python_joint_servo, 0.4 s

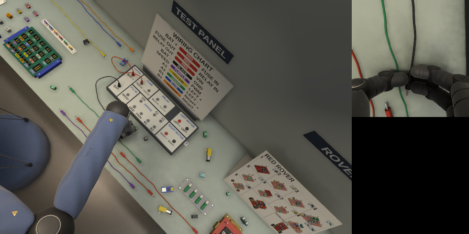R joints 90 60 -110 102 -71 -4 133, 706 -455 10, 0 0 -100, 100 -3 0, 3, tips 0 -15 158, 15 10 160, -15 11 160. Torso joints 721. Base. Camera 619 -747 1277, 28 17 -94, 83 -53 15
arm.servo_j([1.576, 1.039, -1.916, 1.775, -1.232, -0.073, 2.321])
arm.gripper.move(0.003)
arm.move_thumb(0.000, -0.015, 0.158)
arm.move_index(0.015, 0.010, 0.160)
arm.move_middle(-0.015, 0.011, 0.160)
torso.move(0.721)
base.move(0.000, 0.000, 0.000)

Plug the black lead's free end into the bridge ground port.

arm.servo_j([1.623, 1.139, -1.831, 1.853, -1.150, -0.028, 2.426])
arm.gripper.move(0.000)
arm.move_thumb(0.000, -0.011, 0.156)
arm.move_index(0.015, 0.008, 0.159)
arm.move_middle(-0.015, 0.007, 0.159)
torso.move(0.722)
